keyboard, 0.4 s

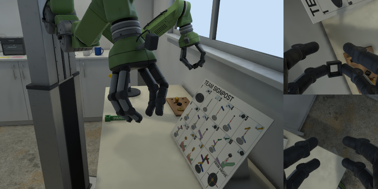R 3 190 415, 21 93 -31, -83 0 -56, 33, tips 19 -25 147, 18 25 147, -18 24 147, -18 -25 146. L 248 227 1016, 31 94 -13, -89 34 31, 33, tips 18 25 146, 18 -25 146, -18 -10 143, -18 23 148. Base. Camera 538, 0 34 94, 100 0 0

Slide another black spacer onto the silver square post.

L> a7 r29 s29 e6 l3
